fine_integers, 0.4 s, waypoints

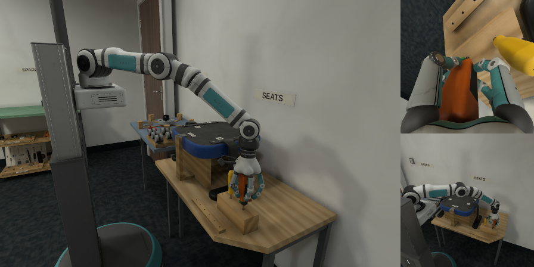R 497 -553 142, -6 -6 -100, 100 -5 -5, 45, tips 0 -31 146, 24 1 143, -1 26 143, -31 17 146, -29 -16 147. Base. Camera -3 -1123 608, 45 84 -30, 88 -47 1
49662,-55271,14160,22742,21583,-1305,4525,0,-3057,14572,2362,137,14336,-80,2558,14276,-3141,1701,14566,-2933,-1566,14726,0,0,0

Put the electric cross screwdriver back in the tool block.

49600,-55227,13977,22747,21596,-1301,6073,0,-4128,14589,3690,-691,14490,1379,3435,14424,-3089,2852,14578,-3835,-1512,14601,2,-22,0
